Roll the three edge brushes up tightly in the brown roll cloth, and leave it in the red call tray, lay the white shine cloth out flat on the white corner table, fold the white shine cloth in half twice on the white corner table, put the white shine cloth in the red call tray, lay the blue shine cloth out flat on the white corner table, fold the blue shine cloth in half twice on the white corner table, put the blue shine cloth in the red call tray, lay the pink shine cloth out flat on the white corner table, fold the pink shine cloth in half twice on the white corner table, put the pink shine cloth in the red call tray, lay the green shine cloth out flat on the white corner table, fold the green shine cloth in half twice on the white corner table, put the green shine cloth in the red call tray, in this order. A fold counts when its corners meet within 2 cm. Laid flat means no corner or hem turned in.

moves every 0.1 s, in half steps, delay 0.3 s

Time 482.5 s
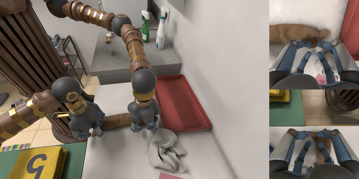C547 R447638312500600500563500578039t500471679i529500679m500530679r471500679e364570249 L507638319500600500563500578040t500530679i529500679m500471679r470500679e481561420

R498514502 L498514502
R498510502 L498510502
L498506502
R498502502
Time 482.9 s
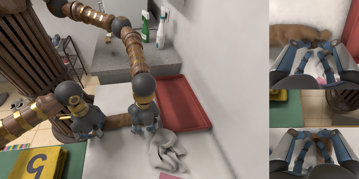C547 R447642312500600500563500578039t500471679i529500679m500530679r471500679e364572249 L507642319500600500563500578040t500530679i529500679m500471679r470500679e481563420

Li502501501
hold
Rt500502500i497500500m500498501r503500500 Lt500497500i499501501m500502500r502500500
Rt500505500i495500500m500496501r505500500 Lt500495500i496500501m500505500r504500500
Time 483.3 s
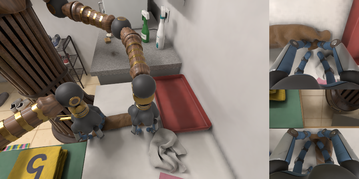C547 R447643312501600500563499578039t500471679i529500679m500529678r471500679e364572249 L507643319500600500563500578039t500530679i529500678m500471679r470500679e480563420

Ri495500500r506500500 Lr505500500
Rt500505500i494500500m500495500r506500500 Lt500495500i496500500m500505500r505500500
Rt500505500i494500500m500495500r506500500 Lt500495500i495500500m500505500r505500500
Ri494500499r506500499 Lt500495500m500505500r505500500
Rt500505500i494500499m500496500r506500499 Lt500495500i496500501m500505500r505500500
